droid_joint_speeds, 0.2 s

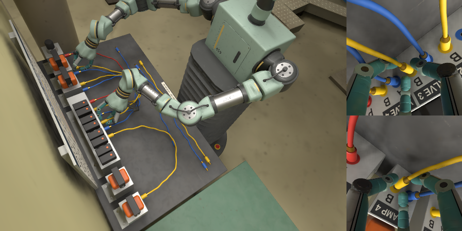R joints 56 56 -62 86 69 -67 -47, 636 -429 53, 58 -6 -81, -9 99 -13, 28, tips 0 -20 147, 17 11 147, -24 12 146. L joints 66 -8 -80 65 57 -103 9, 637 -89 54, 61 12 -78, 3 98 17, 28, tips 0 20 147, 17 -10 147, -24 -11 147. Torso joints 414. Base. Camera 732 379 962, -36 -33 -87, -83 53 15

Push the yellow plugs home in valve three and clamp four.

[-0.44, 0.11, 0.16, 0.32, -1.11, 0.56, 0.45, 0.84, 0.000, 0.000, 0.000, 0.000, 0.000, 0.000, 0.018, -0.006, 0.001, -0.11, 0.06, -0.27, 0.25, -0.56, -0.02, 0.32, 0.80, 0.000, 0.000, 0.000, 0.000, 0.000, 0.000, 0.012, 0.002, 0.004, 0.000, 0.000, 0.000, 0.00]
